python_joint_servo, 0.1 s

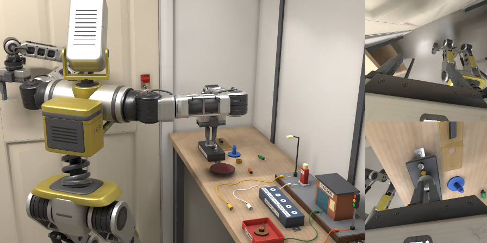R joints 89 62 -98 97 -92 81 2, 451 -326 53, 0 0 -100, 56 -83 0, 14. L joints 100 -14 58 138 -123 -104 -131, 168 384 245, 0 0 -100, 0 -100 0, 110. Torso joints 358. Base. Camera -1456 -842 846, 89 30 -34, 32 -95 1
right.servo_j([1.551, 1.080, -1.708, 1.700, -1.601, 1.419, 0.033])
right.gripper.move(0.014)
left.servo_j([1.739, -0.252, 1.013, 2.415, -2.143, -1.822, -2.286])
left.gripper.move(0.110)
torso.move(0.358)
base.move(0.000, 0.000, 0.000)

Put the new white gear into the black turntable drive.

right.servo_j([1.549, 1.079, -1.709, 1.699, -1.602, 1.417, 0.033])
right.gripper.move(0.030)
